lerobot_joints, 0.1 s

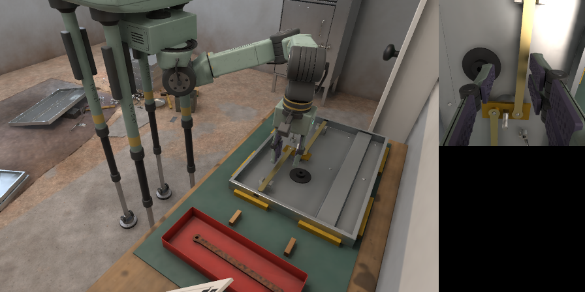R joints -46 104 74 106 72 101 18, 677 -76 881, 0 0 -100, -99 -14 0, 39. Torso joints 532. Base. Camera 882 -623 1346, -48 63 -61, 79 62 1
{"j1.pos": -46.0, "j2.pos": 104.2, "j3.pos": 74.1, "j4.pos": 105.9, "j5.pos": 71.5, "j6.pos": 100.7, "j7.pos": 18.5, "grip.pos": 33, "t1.pos": 532.2, "forward.pos": 0.0, "left.pos": 0.0, "turn_left.pos": 0.0}

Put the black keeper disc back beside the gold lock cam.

{"j1.pos": -45.0, "j2.pos": 104.8, "j3.pos": 75.7, "j4.pos": 100.7, "j5.pos": 72.4, "j6.pos": 100.7, "j7.pos": 16.4, "grip.pos": 33, "t1.pos": 532.2, "forward.pos": -0.1, "left.pos": 0.1, "turn_left.pos": 0.0}
